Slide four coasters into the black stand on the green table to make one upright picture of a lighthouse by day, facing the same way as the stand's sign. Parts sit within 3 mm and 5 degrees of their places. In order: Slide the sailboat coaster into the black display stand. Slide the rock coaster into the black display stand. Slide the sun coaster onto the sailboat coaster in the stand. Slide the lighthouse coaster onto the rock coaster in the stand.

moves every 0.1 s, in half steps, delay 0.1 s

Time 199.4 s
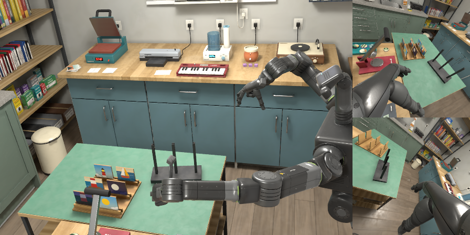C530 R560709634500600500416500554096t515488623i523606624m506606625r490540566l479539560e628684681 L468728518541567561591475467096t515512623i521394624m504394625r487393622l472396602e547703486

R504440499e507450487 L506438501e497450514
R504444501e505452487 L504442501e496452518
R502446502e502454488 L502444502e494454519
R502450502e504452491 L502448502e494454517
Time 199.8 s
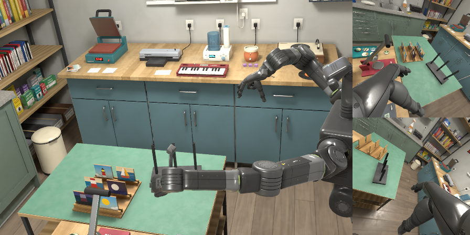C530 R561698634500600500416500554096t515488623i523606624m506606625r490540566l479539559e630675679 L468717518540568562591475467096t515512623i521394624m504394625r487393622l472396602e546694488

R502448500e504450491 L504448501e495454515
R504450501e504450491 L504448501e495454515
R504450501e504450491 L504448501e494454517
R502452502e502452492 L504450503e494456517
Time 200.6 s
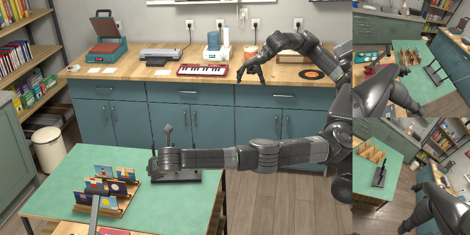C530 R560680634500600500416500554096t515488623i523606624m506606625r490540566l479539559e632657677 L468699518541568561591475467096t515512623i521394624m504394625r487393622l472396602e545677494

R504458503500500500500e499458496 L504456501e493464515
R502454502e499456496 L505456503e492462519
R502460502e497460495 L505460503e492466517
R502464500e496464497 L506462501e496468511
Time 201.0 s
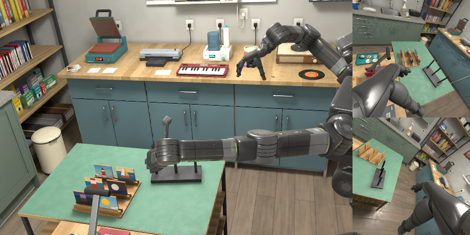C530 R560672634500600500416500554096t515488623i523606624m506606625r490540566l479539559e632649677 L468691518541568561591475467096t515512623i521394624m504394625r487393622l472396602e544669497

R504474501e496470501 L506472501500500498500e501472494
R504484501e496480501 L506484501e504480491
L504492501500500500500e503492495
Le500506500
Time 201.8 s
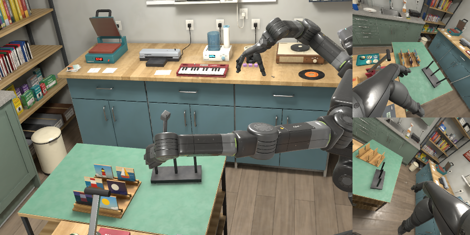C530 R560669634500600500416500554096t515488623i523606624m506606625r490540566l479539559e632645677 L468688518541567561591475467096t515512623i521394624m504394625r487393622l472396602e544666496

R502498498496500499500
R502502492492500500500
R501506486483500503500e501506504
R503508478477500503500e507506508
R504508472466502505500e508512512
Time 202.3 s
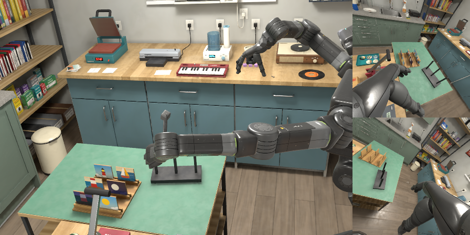C530 R559670632499600493416503554096t515488623i523606624m506606625r490540566l479539559e633646678 L468688518541567561591475467096t515512623i521394624m504394625r487393622l472396602e544666496

R504508462458504504500e507518516
R505508456450504504500e508520518
R507504448442506502500e512522521
R509496445433510500500e515528526
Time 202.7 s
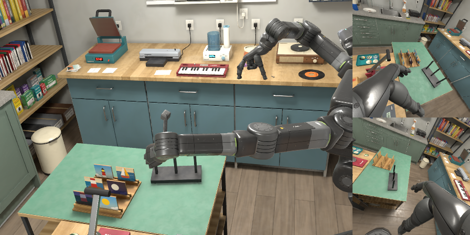C530 R559672623497594465417517553096t515488623i523606624m506606625r490540566l479539559e635650682 L468688518541567561591475467096t515512623i521394624m504394625r487393622l472396602e544666497

R512486441423514498500e517528526
R515474440415516495500e521532529
R518460444408520489500e524534530
R520446451401522483500e526538530
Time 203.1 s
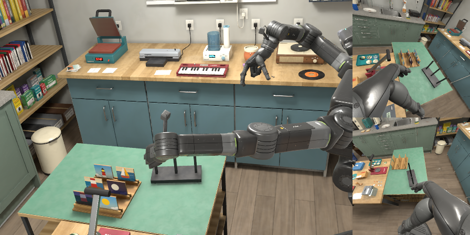C530 R561668610493564424422544545096t515488623i523606624m506606625r490540566l479539559e639655687 L468688518541567561591475467096t515512623i521394624m504394625r487393622l472396602e544666496

R520430463393526476500e530540531
R517418479386526470500e534542532
R512408500383528463500e537542530
R509404524378528456500e539544529
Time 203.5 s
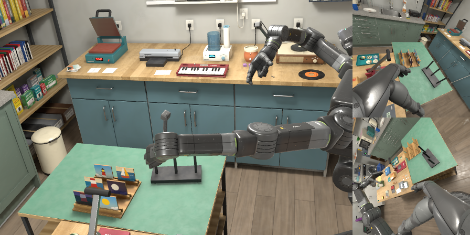C530 R563652602482502402438578512096t515488623i523606624m506606625r490540566l479539559e646663693 L468688518541567561591475467096t515512623i521394624m504394625r487393622l472396602e544666496

R504404550373528451500e543546527
R496410579368526446500e546546526
R490422604367524444500
R488442626365522441500
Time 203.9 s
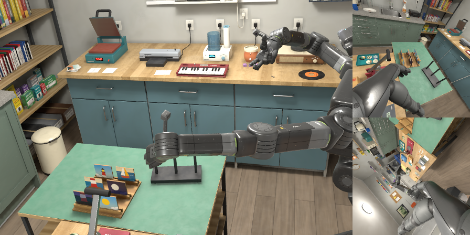C530 R562632614455439435463579451096t515488623i523606624m506606625r490540566l479539559e655671698 L468688519541567561591475467096t515512623i521394624m504394625r487393622l472396602e544666496

R486468644362522438500
R485494658359522440500
R490524663360522444500
R496554667360524446500
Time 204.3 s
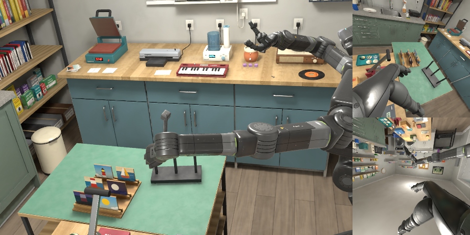C530 R557627645423437507474521406096t515488623i523606624m506606625r490540566l479539559e666678702 L468688518541567561591475467096t515512623i521394624m504394625r487393622l472396602e544666496

R508580659363526451500e558532508
R518604651364530455500e562524507
R533620634371534461500
R547634618377538464500
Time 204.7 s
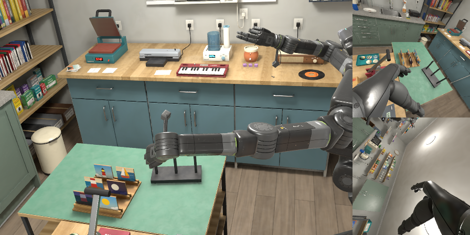C530 R558646677417496555453450427096t515488623i523606624m506606625r490540566l479539559e677684703 L468688519541567561591475467096t515512623i521394624m504394625r487393622l472396602e543666497

R561640601385542466500
R573644583390546467500e554512497
R583640564400550469500e550504494 Le503496495
R592634548408554471500
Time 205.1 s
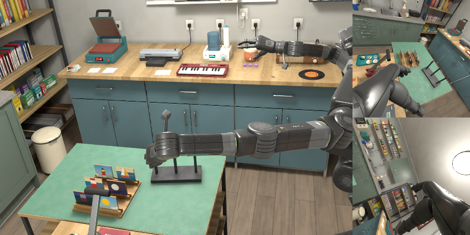C530 R570676695439558554428431492096t515488623i523606624m506606625r490540566l479539559e688687702 L468688519541567561591475467096t515512623i521394624m504394625r487393622l472396602e543666497

R597622533420554473500
R600612521430554473500
R600598511440552473500
R597584504450550475500
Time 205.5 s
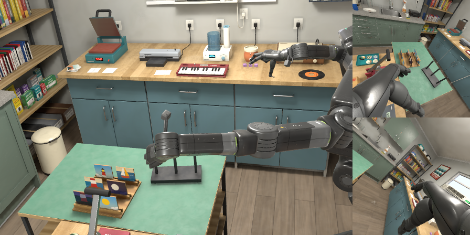C530 R590701700468590531426456551096t515488623i523606624m506606625r490540566l479539559e697688700 L468688519541567561591475467096t515512623i521394624m504394625r487393622l472396602e544665497

R592570499458546477500
R587558496464542478500
R577546492472536480500
R565536491477532481500
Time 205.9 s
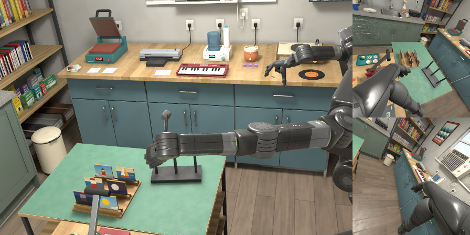C530 R608715699489599511442485580096t515488623i523606624m506606625r490540566l479539559e703687699 L468688519541567561591475467096t515512623i521394624m504394625r487393622l472396602e544665497

R553528493483526484500
R540518494488518489500
R529512496493512492500
R515504497497506495500
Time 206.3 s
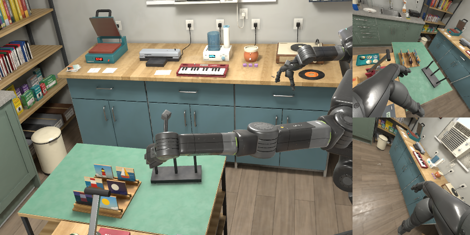C530 R618720697498600501454499589096t515488623i523606624m506606625r490540566l479539559e705687698 L468688519541567561591475467096t515512623i521394624m504394625r487393622l472396602e544665497

hold
hold
R502500502
hold
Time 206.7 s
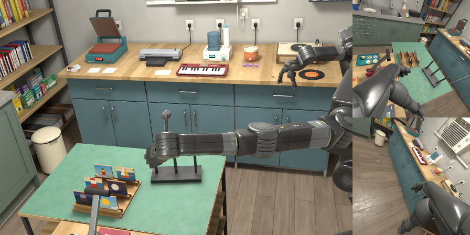C530 R619721697500600500456500590096t515488623i523606624m506606625r490540566l479539559e704687698 L468688519541567561591475467096t515512623i521394624m504394625r487393622l472396602e544665497

hold
R502498500 B504499506
B512497519
B523495535
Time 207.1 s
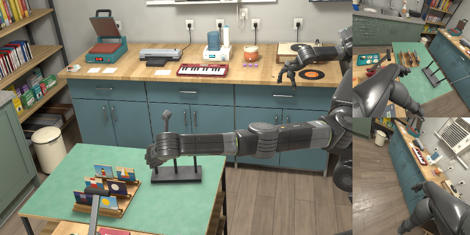C530 R616721697500600500454500589096t515488623i523606624m506606625r490540566l479539559e701687701 L469687515540567562592475469096t515512623i521394624m504394625r487393622l472396602e544665496

B532493548
B540491560
B546490568
B550490575
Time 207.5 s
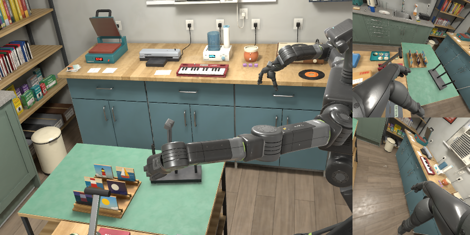C530 R584721701500600500441500580096t515488623i523606624m506606625r490540566l479539559e668687718 L468688499529568568595475484096t515512623i521394624m504394625r487393622l472396602e546666491

B552490578
B551490577
B549490574
B544491567
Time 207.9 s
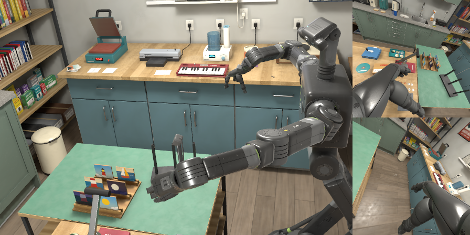C530 R541721698500600500424500565096t515488623i523606624m506606625r490540566l479539559e620687732 L472688475514567573597475505096t515512623i521394624m504394625r487393622l472396602e551665484

B537492556
B530494544
B520495531
B510497516
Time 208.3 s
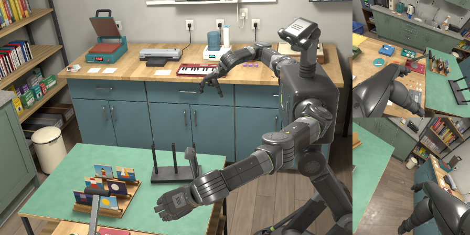C530 R515721691500600500416500555096t515488623i523606624m506606625r490540566l479539559e589687736 L477688461504567574595475518096t515512623i521394624m504394625r487393622l472396602e554665480

B502498507
B498496505
B496492510
B494488516
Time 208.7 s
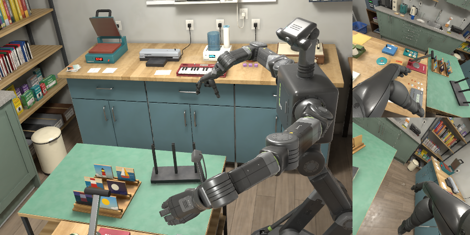C530 R514720690500600501415500553096t515488623i523606624m506606625r490540566l479539559e586687737 L481688458502567574595475520096t515512623i521394624m504394625r487393622l472396602e557665481

B493484522
B491479527
B490475532
B488471538
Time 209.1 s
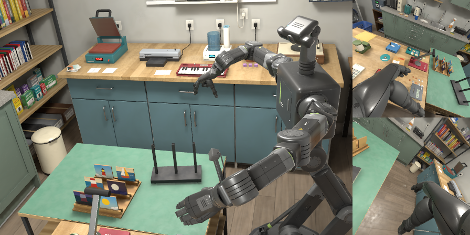C530 R511721691500600500411500546096t515488623i523606624m506606625r490540566l479539559e580687743 L494688458497567574593475527096t515512623i521394624m504394625r487393622l472396602e569665486

B486467543
B485464547
B484460552
B483457557
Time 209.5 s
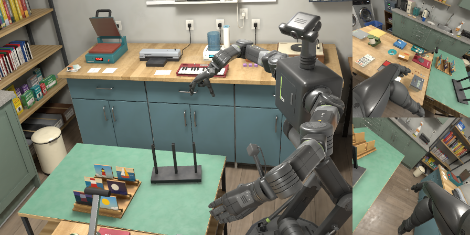C530 R506721692500600500406500534096t515488623i523606624m506606625r490540566l479539559e567687753 L521688459487567573588475539096t515512623i521394624m504394625r487393622l472396602e591665496

B482454560
B481451564
B479447569
B478445571
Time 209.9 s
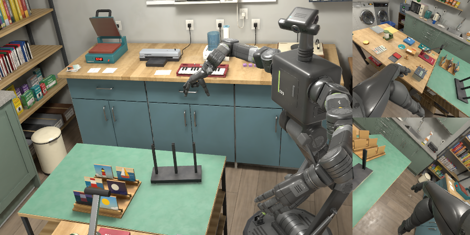C530 R498721693500600500401500517096t515488623i523606624m506606625r490540566l479539559e547687763 L555688466474567569580475555096t515512623i521394624m504394625r487393622l472396602e617665515

B478442576
B477439579
B477438581
B476436583
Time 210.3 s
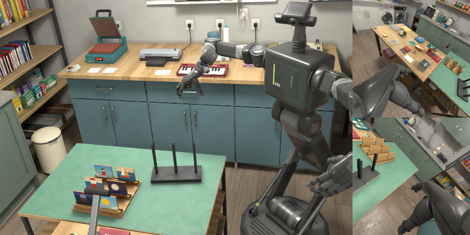C530 R490721692500600500400500495096t515488623i523606624m506606625r490540566l479539559e522687771 L595688483459567562566475571096t515512623i521394624m504394625r487393622l472396602e645665544

B476434586
B475433586
B475431589
B474430590
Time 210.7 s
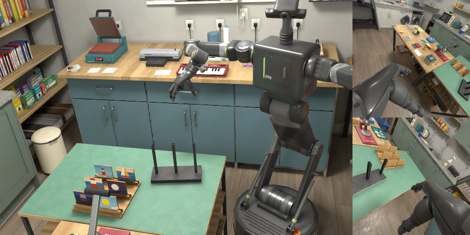C530 R480721688500600500405500470096t515488623i523606624m506606625r490540566l479539559e492687773 L634688512445567550546475585096t515512623i521394624m504394625r487393622l472396602e667665583

B474429591
B474429591
B475430591
B474429593
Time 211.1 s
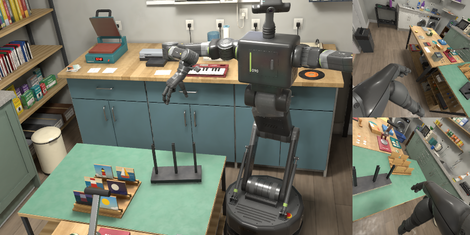C530 R472721682500600500416500446096t515488623i523606624m506606625r490540566l479539559e461687767 L665687552434567534523475594096t515512623i521394624m504394625r487393622l472396602e679665629

B474429592
B474430591
B475430590
B475432588
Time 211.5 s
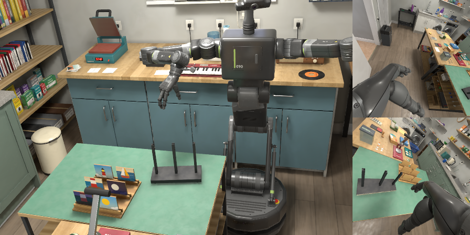C530 R465721673500600500432500426096t515488623i523606624m506606625r490540566l479539559e432687752 L686687598428567516498475597096t515512623i521394624m504394625r487393622l472396602e679665676

B475433586
B476435584
B477437582
B477440579
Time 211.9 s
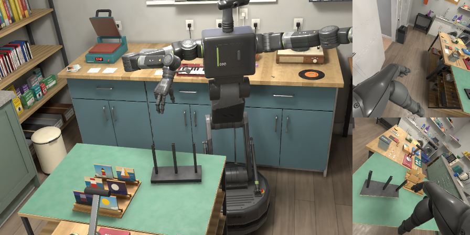C530 R461721664500600500452500412096t515488623i523606624m506606625r490540566l479539559e410687733 L693687645426567498474475593096t515512623i521394624m504394625r487393622l472396602e668665718

B477441577
B478443573
B480446569
B480449566
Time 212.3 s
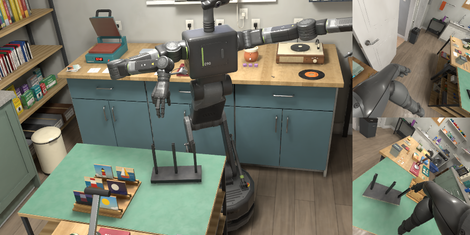C530 R459721656500600500472500404096t515488623i523606624m506606625r490540566l479539559e395687712 L690688686428567482455475586096t515512623i521394624m504394625r487393622l472396602e650665752

B481453562
B482456558
B484458555
B485462549
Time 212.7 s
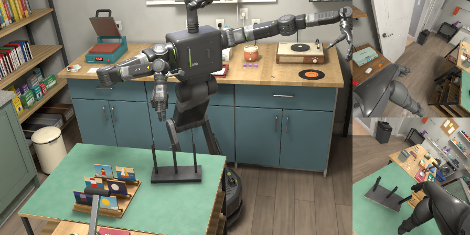C530 R459721648500600500490500400096t515488623i523606624m506606625r490540566l479539559e386687694 L681688721433567469440475576096t515512623i521394624m504394625r487393622l472396602e631665776

B486466545
B488471539
B489474535
B490477529
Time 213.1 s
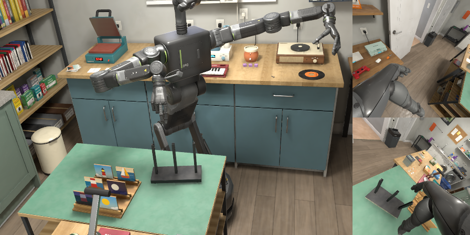C530 R460721644500600500500500400096t515488623i523606624m506606625r490540566l479539559e382687680 L673687738436568463433475570096t515512623i521394624m504394625r487393622l472396602e615665791

B492481524
B494486519
B496490514
B497494508
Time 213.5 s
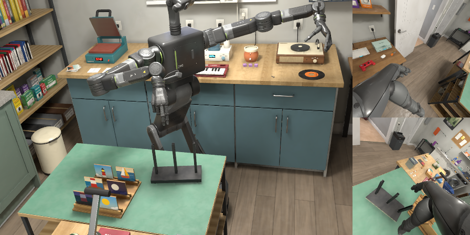C530 R460721641500600500506500400096t515488623i523606624m506606625r490540566l479539559e381687673 L668687748439568459429475565096t515512623i521394624m504394625r487393622l472396602e607665797

hold
hold
hold
hold
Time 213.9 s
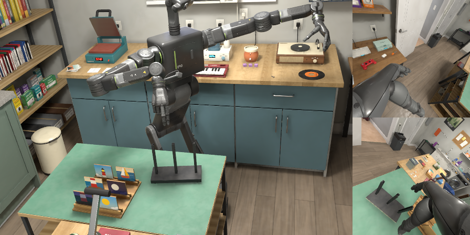C530 R461721641500600500506500400096t515488623i523606624m506606625r490540566l479539559e381687672 L668688749439567459428475565096t515512623i521394624m504394625r487393622l472396602e606665798

hold
hold
R489504496t500504501i500493501m500496500
R477508491500502500500t500509501i500487501m500491500
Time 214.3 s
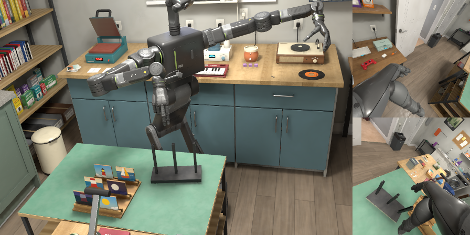C530 R460721641500600500506500400096t515490624i523601625m506604625r490540566l479539559e380687673 L668688748439567459428475565096t515512623i521394624m504394625r487393622l472396602e606665798

R464514484500504500500t500511501i501486501m500488500
R453518480500506500500t500513500i501488500m500488500
R444524474500508500500t500512500i500489500m500488500
R435526470500510500500t500512500i500489500m500488500
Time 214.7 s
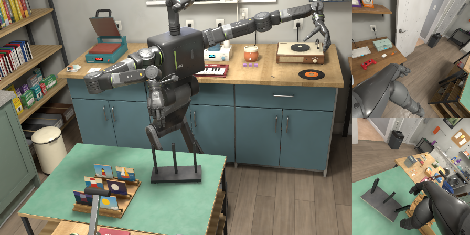C530 R452725637500600500503500400069t515504624i524586626m506590625r490540566l479539559e374684679 L668688749439567459429475565096t515512623i521394624m504394625r487393622l472396602e606665798

R431528469500512500500t500514500i500489500m500488500
R429528467500512500500t500512500i500488500m500488500
R431530467500514498500t500510500i500488500m500488500
R431530467500514498500t500509500i500494500m501489500
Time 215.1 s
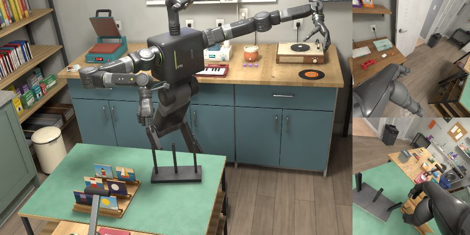C530 R439730631500600500495500400039t515519624i524571626m506575625r490540566l479539559e367680687 L668688749439567459428475565096t515512623i521394624m504394625r487393622l472396602e606665798

R431530469498514500500t500507500i500496500m501495500
R431530467498514500500t500503500m500496500
R433534468500514500500t500499500m500499500
R435538470500514500500t500504499i500497499m500496499r500500499
